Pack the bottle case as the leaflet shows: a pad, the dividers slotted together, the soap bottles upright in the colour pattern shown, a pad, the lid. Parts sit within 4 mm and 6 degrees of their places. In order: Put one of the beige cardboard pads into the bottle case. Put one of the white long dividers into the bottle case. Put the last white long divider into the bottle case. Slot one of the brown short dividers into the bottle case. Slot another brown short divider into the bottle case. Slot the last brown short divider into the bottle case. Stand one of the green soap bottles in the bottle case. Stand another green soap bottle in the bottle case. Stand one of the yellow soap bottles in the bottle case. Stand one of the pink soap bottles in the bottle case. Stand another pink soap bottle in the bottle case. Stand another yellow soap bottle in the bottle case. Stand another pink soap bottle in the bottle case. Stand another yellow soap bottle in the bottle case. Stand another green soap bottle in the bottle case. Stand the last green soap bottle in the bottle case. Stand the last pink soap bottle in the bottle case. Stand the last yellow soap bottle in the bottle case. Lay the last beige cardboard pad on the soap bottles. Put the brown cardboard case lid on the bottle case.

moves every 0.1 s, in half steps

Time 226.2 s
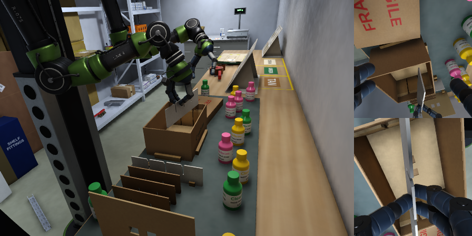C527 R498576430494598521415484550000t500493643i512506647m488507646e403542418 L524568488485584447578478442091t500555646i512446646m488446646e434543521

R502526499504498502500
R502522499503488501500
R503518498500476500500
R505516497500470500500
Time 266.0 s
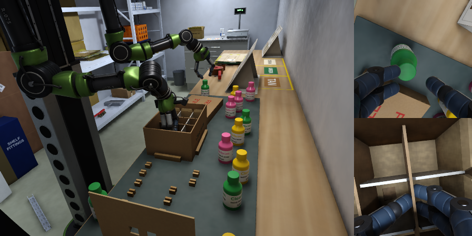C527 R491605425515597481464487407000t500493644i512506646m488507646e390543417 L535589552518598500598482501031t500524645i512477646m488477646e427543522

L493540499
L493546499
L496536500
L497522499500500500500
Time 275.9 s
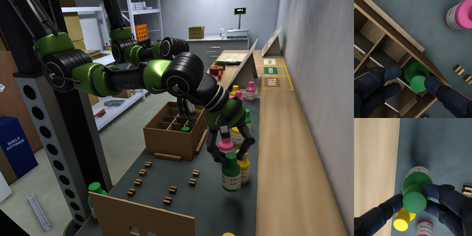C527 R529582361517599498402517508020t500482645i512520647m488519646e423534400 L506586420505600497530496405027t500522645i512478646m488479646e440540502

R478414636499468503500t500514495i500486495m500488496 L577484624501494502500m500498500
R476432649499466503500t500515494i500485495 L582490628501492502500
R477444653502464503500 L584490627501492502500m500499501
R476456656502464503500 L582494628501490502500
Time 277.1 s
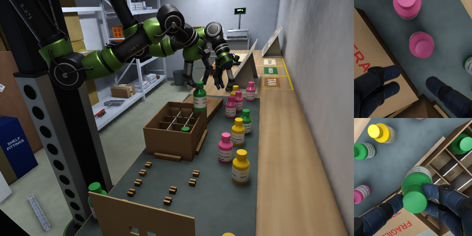C527 R516562441511599505414512450020t500482645i512520647m488519646e414539420 L550584487501600499545498411030t500524645i512477646m488477647e456537516

R484518597501482502500 L580504625501492502500
R489516557 L576506622503492501500
R494508526 L571510614503492501500
L561514596
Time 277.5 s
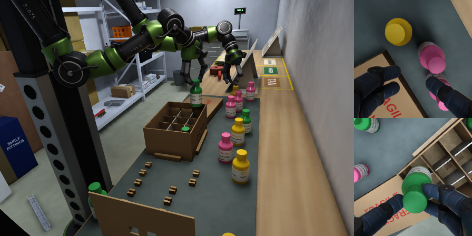C527 R515565454510599506418511443020t500482645i512520647m488519646e414539423 L564585509500600499549499413030t500524645i512477646m488477647e468532522

Rt500513495i500485494m500488495 L547516575502496499500
L527512544
hold
hold
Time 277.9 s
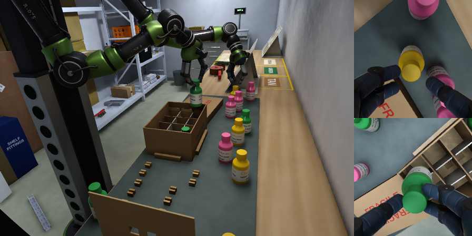C527 R515565454510599506418512443020t500482645i512519647m488518646e414539423 L571588519500600500551500414030t500524645i512477646m488477647e475527526

hold
L496496498500500500500
hold
L497498499
R496498498
R495498496
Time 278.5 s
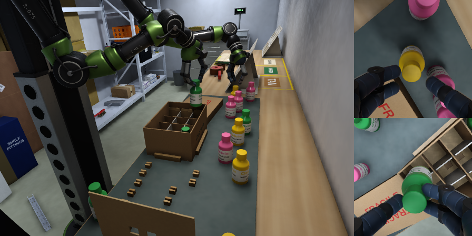C527 R515565454510599506418512443020t500482645i512519646m488518646e414539423 L570588519500600500551500414030t500524645i512477646m488477647e475527526

hold
hold
hold
hold
R498520501499500498500 L496514498
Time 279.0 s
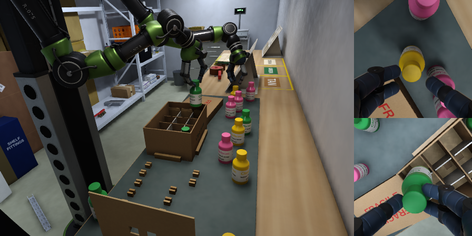C527 R514565454510599506418512443020t500482645i512519646m488518646e414539423 L570588519500600500551500414030t500524645i512477646m488477647e475527526

R502542503498500497500 L495532496
R502560503 L494544497
R502564503 L495542498
R500568500 L497528499
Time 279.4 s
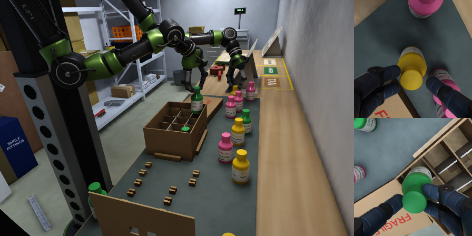C527 R515572454511599505419512443020t500482645i512519646m488518646e412539422 L570594518500600500551500414030t500524645i512477646m488477647e475527526

R497570499
R497574499
R497576499
R497568499i500484494
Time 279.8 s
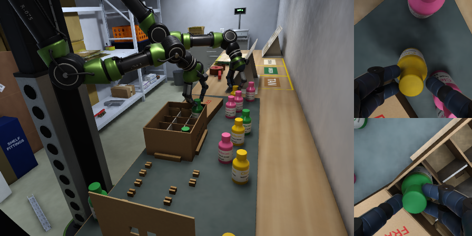C527 R516587454511599505419512443020t500482645i512519646m488518646e411540422 L570596518500600500551500414030t500524645i512477646m488477647e476527526

R497552499
R497530499
hold
hold
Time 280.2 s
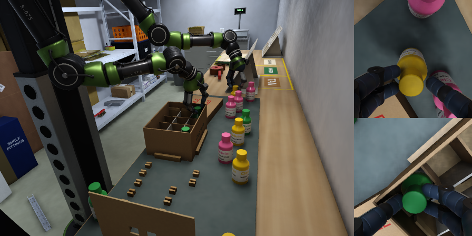C527 R516595455511599505419512443020t500482645i512519646m488518646e410540422 L570597518500600500551500414030t500524645i512477646m488477647e476527526

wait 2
R496498498
L495496496
R496498498
hold
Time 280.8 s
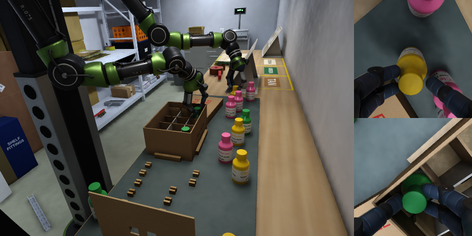C527 R515595454511599505419512443020t500482645i512519646m488518646e410540422 L570596518500600500551500414030t500524645i512477646m488477647e475527526

L496496498
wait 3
Rt500507498i500492497m500494498 Lt500496501i500504501m500506500
Rt500500501i500499500m500499500
R496498498t500499500i500502500m500502500 Lt500496500i500505500
